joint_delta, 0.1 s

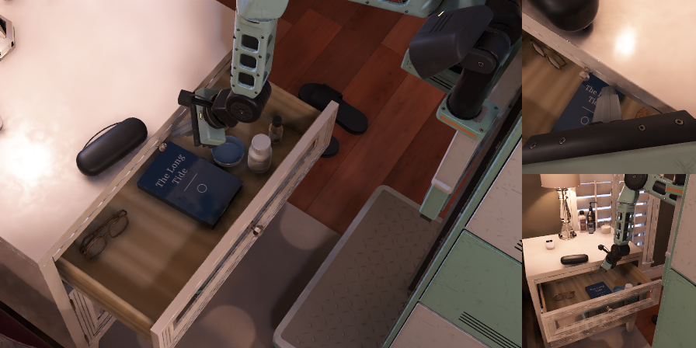R joints -36 65 8 114 24 -40 144, 651 202 741, 58 26 -77, 66 -71 25, 0. Torso joints 694. Camera 57 910 2216, 23 -43 -87, -82 -56 6

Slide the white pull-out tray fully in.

R501500497495502499499500
